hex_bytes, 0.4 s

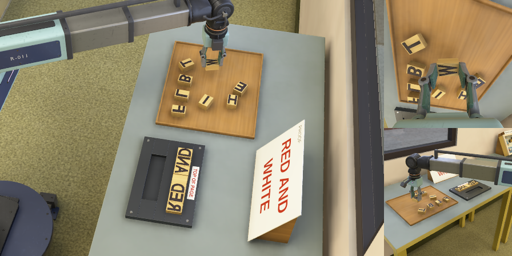R 143 1369 1357, 0 100 0, 99 0 15, 41. Camera 1439, 5 78 62, 100 -6 0

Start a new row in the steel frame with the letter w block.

4E76857B57F580CDCEBAC
